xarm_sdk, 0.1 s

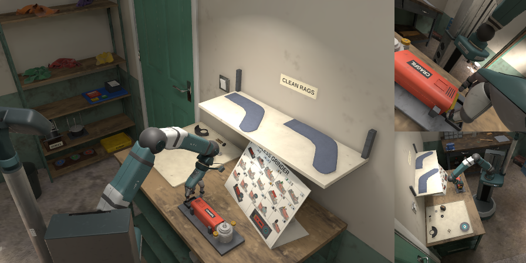R 304 -337 74, -12 -3 -99, -50 86 3, 33, tips 15 13 124, 15 80 125, 6 43 74. Base. Camera -809 -273 1139, 84 -6 -54, -9 -100 -2
arm.set_servo_cartesian([304.0, -337.3, 73.7, 178.0, -6.9, -149.7])
arm.set_gripper_position(294)
arm.move_thumb(14.8, 13.3, 124.3)
arm.move_index(15.0, 79.7, 125.4)
arm.move_middle(6.0, 43.4, 73.9)
base.move(0.0, 0.0, 0.0)

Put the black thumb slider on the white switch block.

arm.set_servo_cartesian([303.1, -337.8, 83.6, 178.0, -7.0, -149.6])
arm.set_gripper_position(296)
arm.move_thumb(14.7, 12.9, 124.4)
arm.move_index(15.0, 79.4, 125.5)
arm.move_middle(5.7, 43.5, 73.7)
